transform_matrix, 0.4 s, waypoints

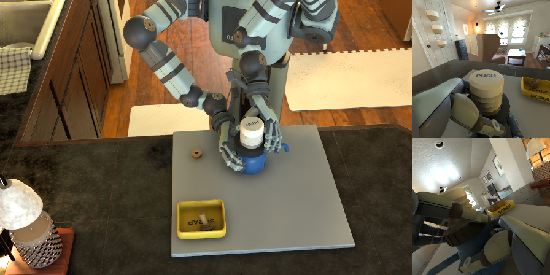R 498 174 967, 22 96 -17, 98 -22 2, 73, tips 14 -3 105, 17 83 105, 2 82 106, -11 82 104. L 496 175 1010, 66 -21 -72, -31 -95 0, 78, tips 15 5 104, 19 -87 105, 2 -84 107, -12 -102 97. Base. Camera 1273 393 1799, -66 -29 -69, -38 93 -3
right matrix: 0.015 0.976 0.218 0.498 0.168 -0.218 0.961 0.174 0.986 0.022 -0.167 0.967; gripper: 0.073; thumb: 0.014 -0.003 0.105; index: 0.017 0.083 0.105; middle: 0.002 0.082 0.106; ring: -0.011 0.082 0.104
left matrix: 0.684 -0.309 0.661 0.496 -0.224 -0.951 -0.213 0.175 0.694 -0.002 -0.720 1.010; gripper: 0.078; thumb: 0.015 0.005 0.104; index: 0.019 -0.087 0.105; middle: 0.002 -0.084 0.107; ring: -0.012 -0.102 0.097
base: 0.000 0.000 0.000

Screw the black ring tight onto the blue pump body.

right matrix: 0.014 0.976 0.217 0.497 0.166 -0.216 0.962 0.175 0.986 0.023 -0.165 0.966; gripper: 0.058; thumb: 0.012 0.025 0.106; index: 0.016 0.070 0.106; middle: 0.005 0.068 0.106; ring: -0.010 0.076 0.104
left matrix: 0.472 -0.758 0.450 0.499 -0.542 -0.652 -0.531 0.176 0.695 0.007 -0.719 1.009; gripper: 0.063; thumb: 0.016 -0.024 0.103; index: 0.019 -0.076 0.107; middle: 0.003 -0.066 0.107; ring: -0.012 -0.101 0.098
